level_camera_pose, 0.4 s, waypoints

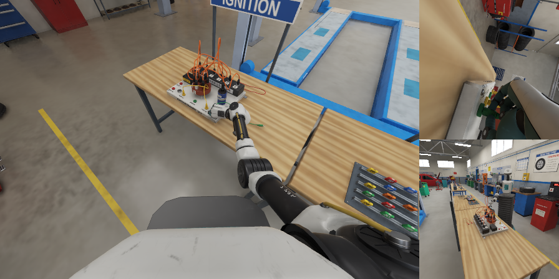R 38 614 629, -9 46 88, -100 -1 -9, 0, tips 16 40 104, 18 62 108, 6 45 63, -10 43 56, -22 42 51. Base. Head -1 55. Camera 664, 0 83 55, 100 0 0
R510654407491546588400499491000t500500500i500500500m500500500r500500500l500500500 B500500500 E500500

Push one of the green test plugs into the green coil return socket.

R511658406492547588400500490000t507526477i509466473
